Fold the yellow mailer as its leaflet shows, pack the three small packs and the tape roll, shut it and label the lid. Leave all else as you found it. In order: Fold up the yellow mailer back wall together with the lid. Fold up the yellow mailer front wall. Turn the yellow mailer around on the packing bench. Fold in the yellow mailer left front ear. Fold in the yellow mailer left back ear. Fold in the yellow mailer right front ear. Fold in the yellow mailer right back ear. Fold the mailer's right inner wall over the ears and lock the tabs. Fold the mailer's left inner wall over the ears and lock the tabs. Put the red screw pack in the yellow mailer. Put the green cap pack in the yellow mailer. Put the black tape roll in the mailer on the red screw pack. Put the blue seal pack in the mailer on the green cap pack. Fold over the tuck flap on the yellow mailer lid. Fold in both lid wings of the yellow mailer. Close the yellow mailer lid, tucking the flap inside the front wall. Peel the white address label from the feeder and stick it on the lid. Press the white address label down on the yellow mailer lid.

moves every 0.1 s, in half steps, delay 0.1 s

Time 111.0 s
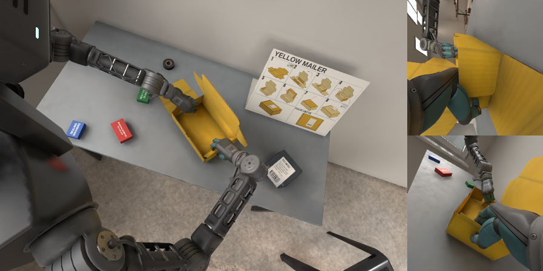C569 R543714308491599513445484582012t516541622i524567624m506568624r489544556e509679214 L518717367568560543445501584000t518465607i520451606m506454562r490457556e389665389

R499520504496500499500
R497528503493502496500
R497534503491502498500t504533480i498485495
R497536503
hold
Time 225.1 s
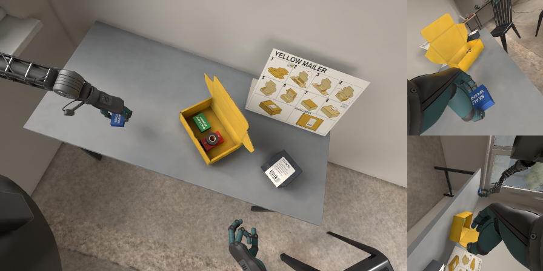C569 R557680236539546579410501544035t515522624i524572625m506572625r490540566e485676150 L444705340503600500400503502044t515484624i523425625m506425626r490458556e332651350

L616482507500484500500
L616482507501482499500
L616482507501482499500
L615484505500482500500
L613484504500480500500
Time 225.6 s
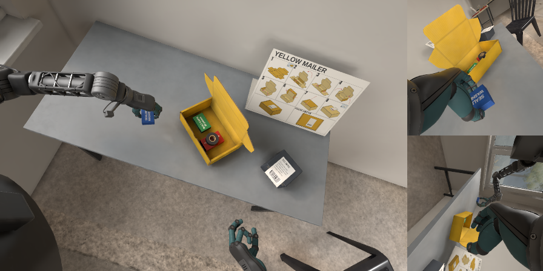C569 R557679236539546579410501544035t515522624i524572625m506572625r490540566e485676150 L475701343503600500401503487044t515484624i523425625m506425626r490458556e364672347

L613488504501480499500
L613492504501478499500
L615496503500476500500
L616502504500474500500
L615512503501472499500
